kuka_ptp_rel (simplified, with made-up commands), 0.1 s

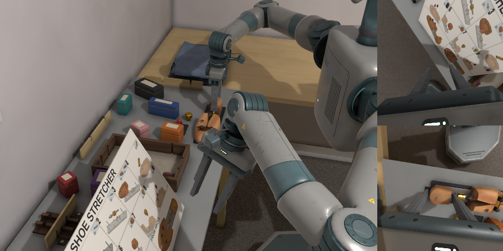R joints 62 77 -71 133 -101 88 -110, 411 -395 43, 1 -1 -100, 25 97 -1, 77. L joints 84 62 -70 135 81 -100 121, 502 313 192, 30 5 -95, 75 -63 20, 60. Torso joints 677. Base. Camera 587 1065 905, -4 -83 -55, -100 4 2

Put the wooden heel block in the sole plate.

R: PTP_REL {A1 1.27, A2 -0.05, A3 0.97, A4 0.23, A5 1.72, A6 1.49, A7 -0.12}
